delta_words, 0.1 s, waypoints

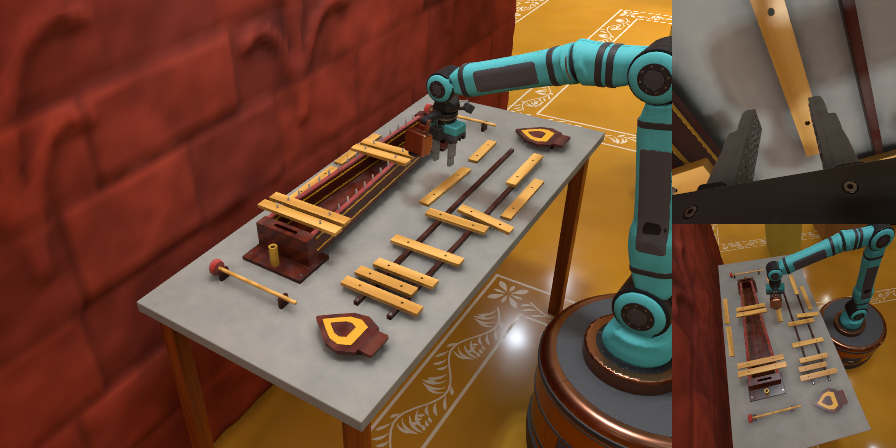R 252 947 1698, 0 100 0, 71 0 -70, 40. Base. Camera 1800, -3 56 83, 100 5 0

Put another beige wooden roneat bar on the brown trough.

R right 24 down 33 away 14 ccw 5 B500500500
